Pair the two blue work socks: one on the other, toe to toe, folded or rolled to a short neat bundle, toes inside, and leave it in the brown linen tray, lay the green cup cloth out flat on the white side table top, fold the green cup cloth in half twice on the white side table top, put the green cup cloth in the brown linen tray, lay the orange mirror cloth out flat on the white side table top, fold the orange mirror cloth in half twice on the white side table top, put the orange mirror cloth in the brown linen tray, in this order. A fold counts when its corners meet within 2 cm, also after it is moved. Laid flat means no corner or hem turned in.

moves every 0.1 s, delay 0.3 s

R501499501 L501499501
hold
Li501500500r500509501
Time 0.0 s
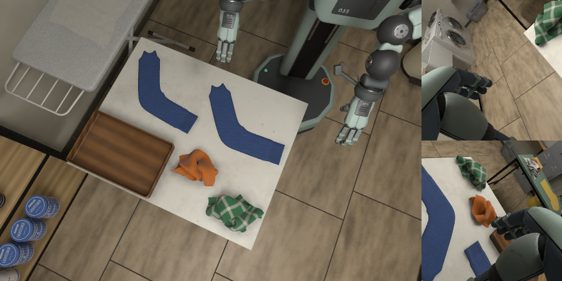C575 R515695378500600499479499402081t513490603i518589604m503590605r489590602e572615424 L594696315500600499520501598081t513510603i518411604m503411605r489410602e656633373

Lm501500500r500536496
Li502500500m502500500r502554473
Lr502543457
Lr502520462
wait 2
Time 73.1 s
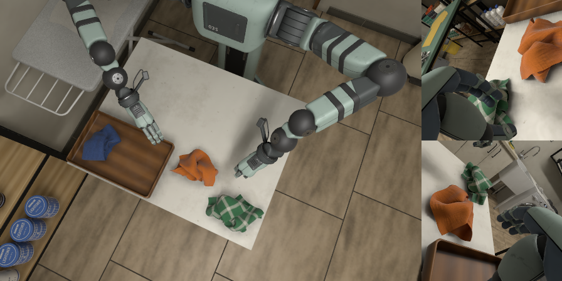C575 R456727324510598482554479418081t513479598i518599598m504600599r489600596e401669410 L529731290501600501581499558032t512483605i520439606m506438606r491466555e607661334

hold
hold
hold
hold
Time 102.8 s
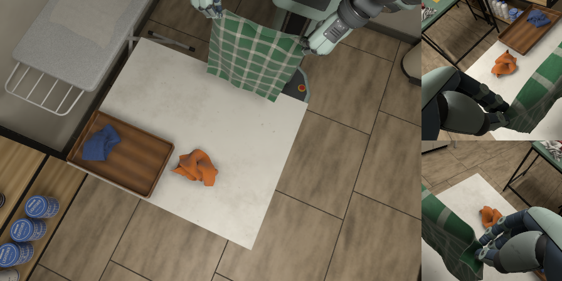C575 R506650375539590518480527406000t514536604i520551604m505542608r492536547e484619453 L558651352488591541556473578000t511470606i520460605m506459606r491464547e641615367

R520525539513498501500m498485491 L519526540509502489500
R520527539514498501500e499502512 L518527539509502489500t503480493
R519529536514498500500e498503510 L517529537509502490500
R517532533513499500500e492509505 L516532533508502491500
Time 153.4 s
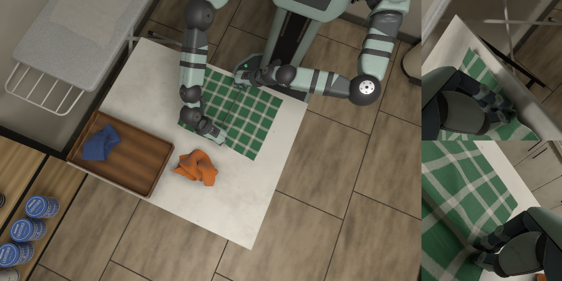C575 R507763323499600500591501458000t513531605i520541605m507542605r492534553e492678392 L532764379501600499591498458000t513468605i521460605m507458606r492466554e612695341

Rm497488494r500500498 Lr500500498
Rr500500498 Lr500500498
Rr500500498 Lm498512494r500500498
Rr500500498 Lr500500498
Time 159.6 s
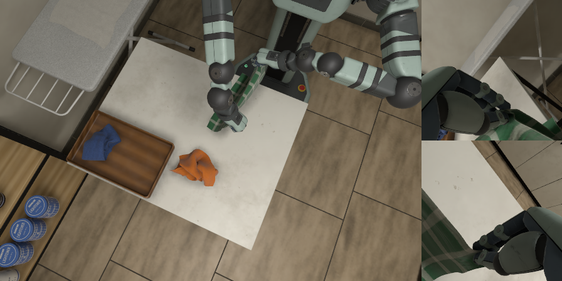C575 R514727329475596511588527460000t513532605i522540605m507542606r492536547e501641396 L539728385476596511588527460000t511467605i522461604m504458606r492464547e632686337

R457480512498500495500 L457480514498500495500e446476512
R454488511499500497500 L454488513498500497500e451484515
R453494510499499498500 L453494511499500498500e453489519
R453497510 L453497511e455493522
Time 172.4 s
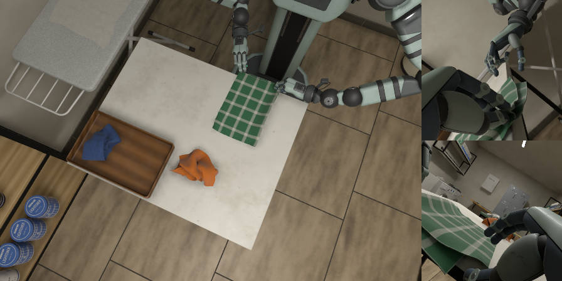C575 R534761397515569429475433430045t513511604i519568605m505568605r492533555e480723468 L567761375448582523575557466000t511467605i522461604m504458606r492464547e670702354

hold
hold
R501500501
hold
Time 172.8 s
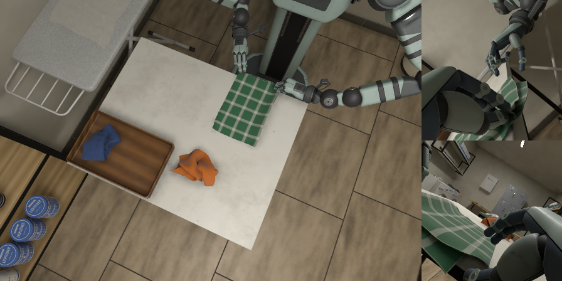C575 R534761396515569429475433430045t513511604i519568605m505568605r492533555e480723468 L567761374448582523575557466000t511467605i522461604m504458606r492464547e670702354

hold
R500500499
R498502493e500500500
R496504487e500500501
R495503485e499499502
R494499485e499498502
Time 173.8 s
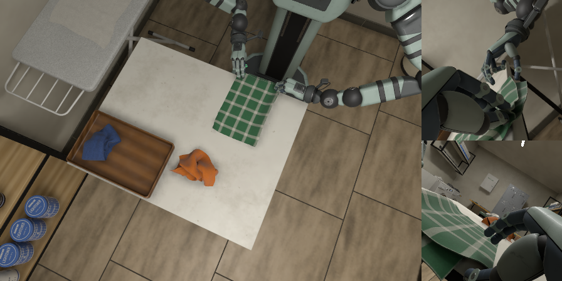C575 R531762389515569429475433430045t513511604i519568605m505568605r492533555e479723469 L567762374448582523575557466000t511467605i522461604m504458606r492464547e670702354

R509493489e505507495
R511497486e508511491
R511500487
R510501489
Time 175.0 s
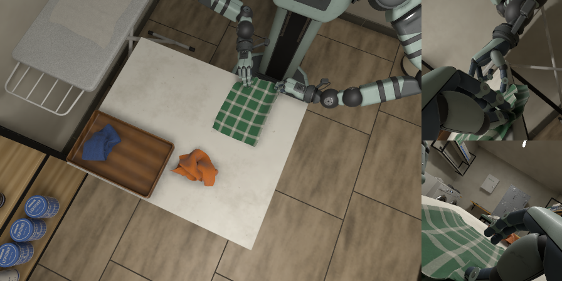C575 R537759380515569429475433430043t513513604i519568605m505568605r492533555e484728465 L567762374448582523575557466000t511467605i522461604m504458606r492464547e670702354

R498480502t499495500
R499474496503500501500t500498500
R500475486506499501500t500501500
R502483473510499502500
R503493464513499502500
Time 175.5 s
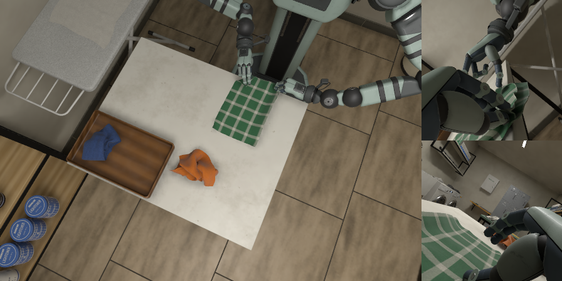C575 R537752380514570431475435429047t512509605i519568605m505568605r492533555e482727464 L567761374448582523575557466000t511467605i522461604m504458606r492464547e670702354

R503497467512499502500e503504467
R502498475509499502500e502501475
R502499489505500501500e501500485
R501499497e500499493
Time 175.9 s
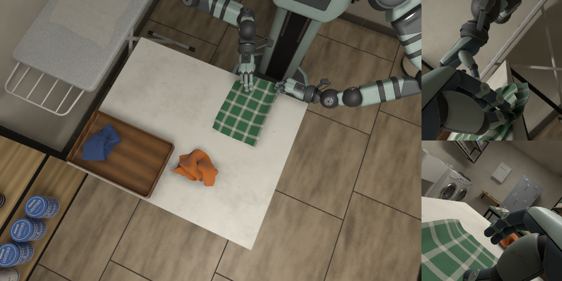C575 R538748367513581443478446419045t512510605i519568605m505568605r492533555e482728452 L567762374448582523575557466000t511467605i522461604m504458606r492464547e670702354

Re499499500
R500500501500500500500
hold
R499501501501500500500
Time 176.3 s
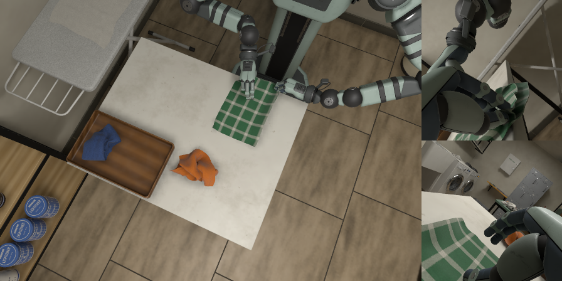C575 R538748364513584447479450416045t512510605i519568605m505568605r492533555e482728448 L567761374448582523575557466000t511467605i522461604m504458606r492464547e670702354

R497509504504500499500
R495519507507500498500
R495523508509500498500
R494522508508500498500
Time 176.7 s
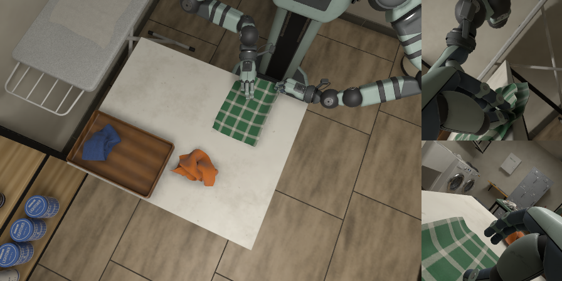C575 R537750364513585449478452415045t512510605i519568605m505568605r492533555e481727449 L567762374448582523575557466000t511467605i522461604m504458606r492464547e670702354

R496516508505500498500
R497511509
R497504512499500500500
R495501517498500501500
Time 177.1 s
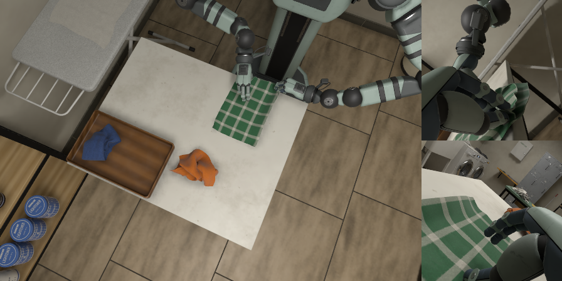C575 R535759367516589458477462410045t512510605i519568605m505568605r492533555e477722450 L567762374448582523575557466000t511467605i522461604m504458606r492464547e670702354

R495499519497500501500
R495499519497500501500t500499499
R495499519497500501500
R495499519497500501500e498496519
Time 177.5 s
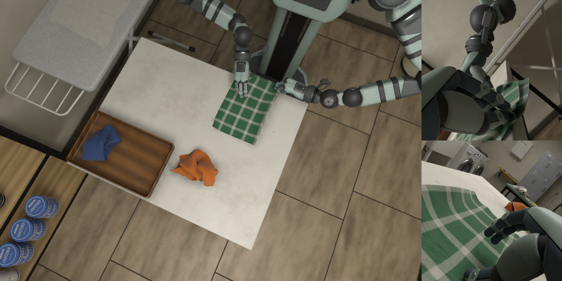C575 R533760373515589456477460411044t513511605i519568605m505568605r492533555e476721455 L567761374448582523575557466000t511467605i522461604m504458606r492464547e670702354

R495499518497500501500t500499500e498496519
R495499519497500501500
R495500519497500501500
R495500519496500500500
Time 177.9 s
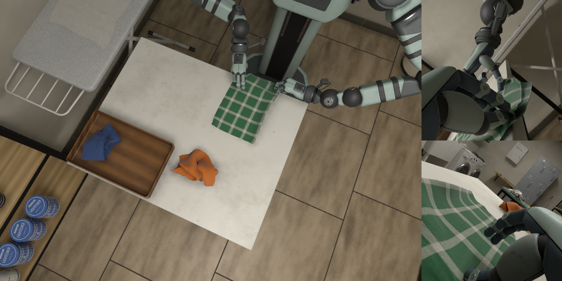C575 R531760380514587453478456413045t513511604i519568605m505568605r492533555e476720463 L567762374448582523575557466000t511467605i522461604m504458606r492464547e670702354

R494501519496500501500
R495500519496500501500
R497500520496500501500
R500498521495500501500
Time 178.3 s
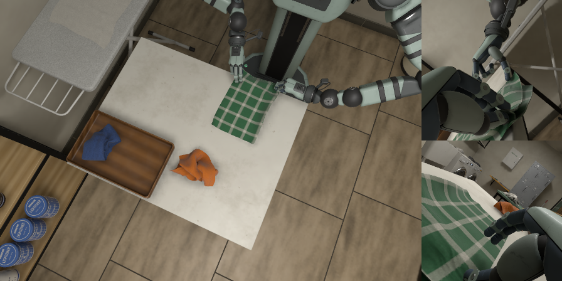C575 R529760388513584448478451415046t513510604i519568605m505568605r492533555e474717469 L567761374448582523575557466000t511467605i522461604m504458606r492464547e670702354

R503496520494500501500
R504495519494500502500
R503497512
R502499505
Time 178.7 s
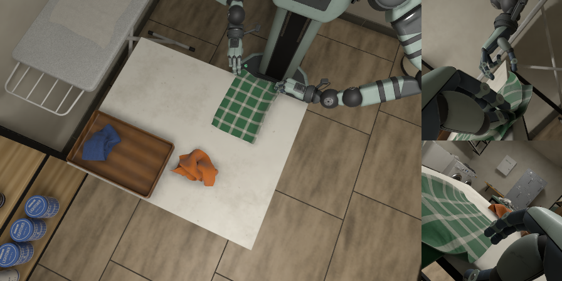C575 R528759396512581442479445419046t513510604i519568605m505568605r492533555e475715475 L567761374448582523575557466000t511467605i522461604m504458606r492464547e670702354

hold
hold
hold
hold
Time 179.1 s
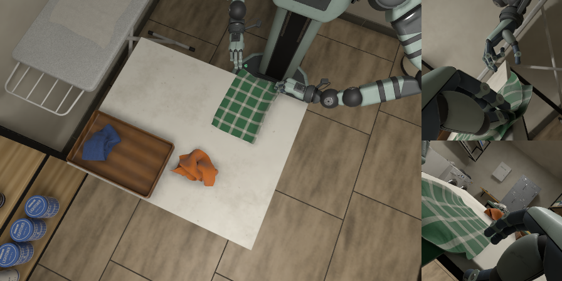C575 R529758399511579440480443421046t513510604i519568605m505568605r492533555e476715476 L567761374448582523575557466000t511467605i522461604m504458606r492464547e670702354

hold
R501500500
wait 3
R507503502493500498500t500497500i500504500m500503500
R514508502487501497500t500495500i500505500m500505500e517519505
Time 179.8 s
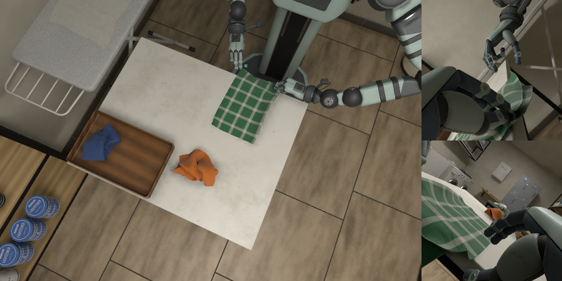C575 R529759399511579440480443420046t513510604i519568605m505568605r492533555e476715476 L567761374448582523575557466000t511467605i522461604m504458606r492464547e670702354

R519511501484501498500t500496500e525526508
R520510498484500500500e528527507
R521509493486500501500e528526503
R518508487490500502500e525521500
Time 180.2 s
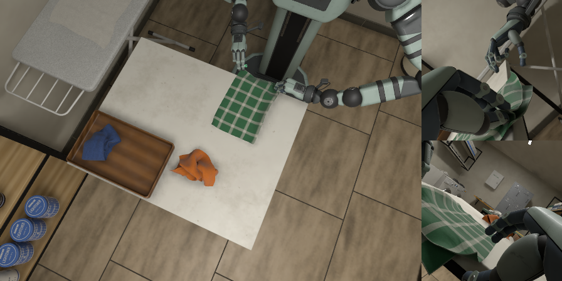C575 R534761399513569429478432430053t513506604i520572605m505572605r492533555e482722478 L567761374448582523575557466000t511467605i522461604m504458606r492464547e670702354

R508505483494500502500e516513499
R499502483e505505497
R494499484499500500500
R493498486
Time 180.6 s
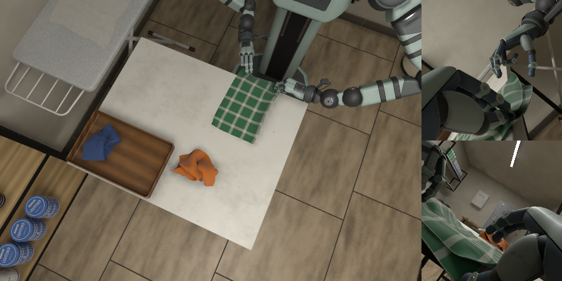C575 R540764393511558419480422441054t512506604i520573605m505573605r492533555e492730478 L567761374448582523575557466000t511467605i522461604m504458606r492464547e670702354

R494499488
R495499492
R496499493
R497499495
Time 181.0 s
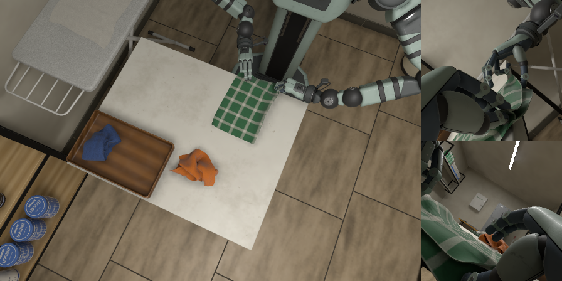C575 R538764387511557419480421442054t512506604i520573605m505573605r492533555e491731475 L567762374448582523575557466000t511467605i522461604m504458606r492464547e670702354

R498499497
hold
hold
hold
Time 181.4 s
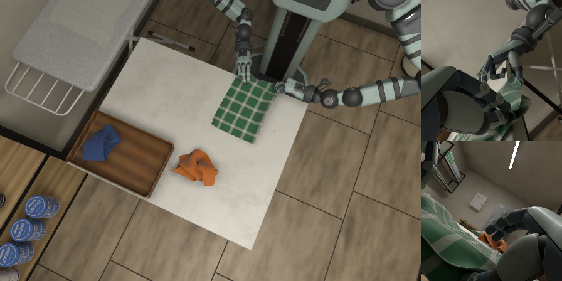C575 R536764384511557419480421442055t513506604i520573605m505573605r492533555e490731474 L567761374448582523575557466000t511467605i522461604m504458606r492464547e670702354

hold
R500499499
R500499498
R500499498
hold
Rt499502501
Rt499503501
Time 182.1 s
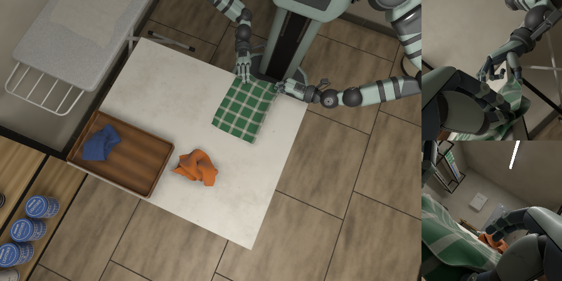C575 R536763384511557419480421442056t513504604i520573605m505573605r492533555e490731474 L567761374448582523575557466000t511467605i522461604m504458606r492464547e670702354

R499500500
R496499501t499504500
R493498502t499505500
R492497503
R491497504t498505500
R491497504t497505500
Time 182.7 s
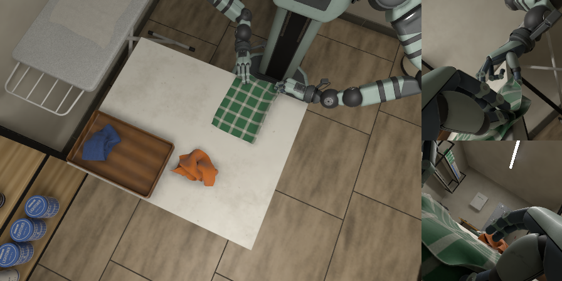C575 R536763384511557419480421442057t514503605i520573605m505573605r492533555e489730474 L567761374448582523575557466000t511467605i522461604m504458606r492464547e670702354

R491497504t497505500
R491496504
R491496504t496505500
R491496503
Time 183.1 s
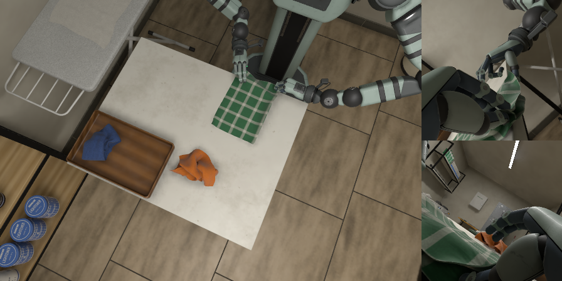C575 R532762385511557419480421442056t514505605i520573605m505573605r492533555e486727475 L567761374448582523575557466000t511467605i522461604m504458606r492464547e670702354

R491497503
R494498502t495505499 Li495509496
Rt494505499
hold
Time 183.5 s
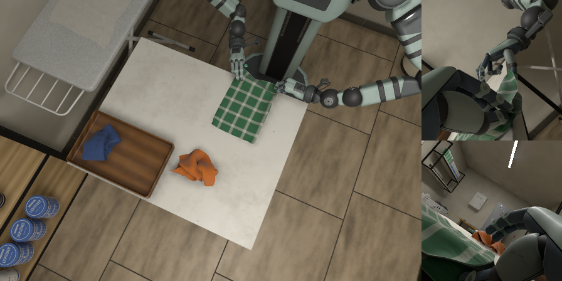C575 R529761387512557419480421442055t515505605i520573605m505573605r492533555e484725476 L567761374448582523575557466000t511467605i522461604m504458606r492464547e670702354

Rt493504500
hold
R498499500 L500499501t503477490i495508496m500511493
Rt493504499 L499498501t502488495i497501499m501503497r500501503
L498497502t502502499i499490501m501492499r500500505
L497497502t501510500i499486501m501487500r500500506
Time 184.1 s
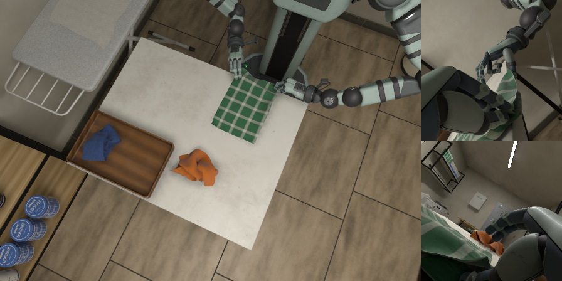C575 R529761387512557419479421442055t514506605i520573605m505573605r492533555e483724476 L567761374448582523575557466000t511467605i522461605m504458606r492464547e670702354

L497498502t500512500i500486500m500487500r500501505
L498498501t500509500i499491499m500492500
Rt496505500 L498498501t500503500i500497500m500498500r500501502
L498498501
